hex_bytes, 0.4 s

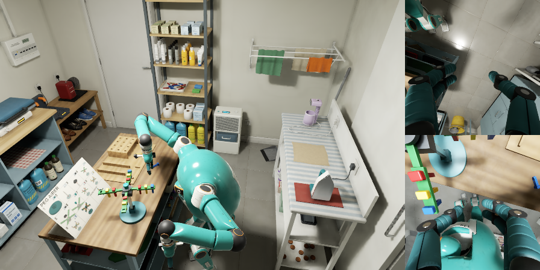R -349 1112 1190, -2 100 0, -13 0 99, 34, tips 0 -26 146, 12 25 147, -12 25 147. L -164 1159 634, -1 100 -1, 13 -1 -99, 59, tips 0 39 145, 12 -37 146, -12 -37 146. Base. Camera 2201, -1 58 81, 100 2 0

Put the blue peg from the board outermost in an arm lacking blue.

882C7F9627FD7E1822BA780080080080080080080080080080080080080080080086C800800800800800800800800800800800800
